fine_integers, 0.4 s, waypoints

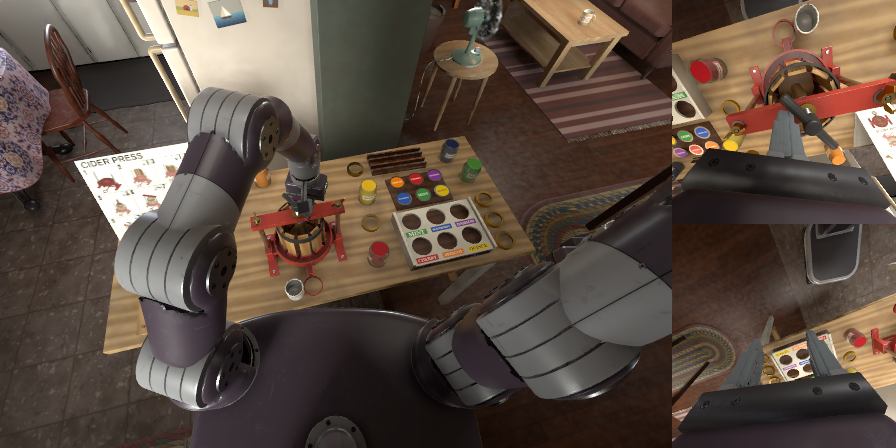R 209 -437 379, 0 1 -100, 0 100 1, 60. L 466 67 276, 1 1 -100, 19 98 1, 0. Base. Camera 10 -4 967, 50 0 -87, -1 -100 0
20948,-43661,37855,1,31391,111,5992,46579,6689,27572,3051,31192,183,0,0,0,0

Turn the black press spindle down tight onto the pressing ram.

20882,-43496,37940,0,31376,72,5992,44937,13288,27405,2596,31296,85,0,-4,25,-11
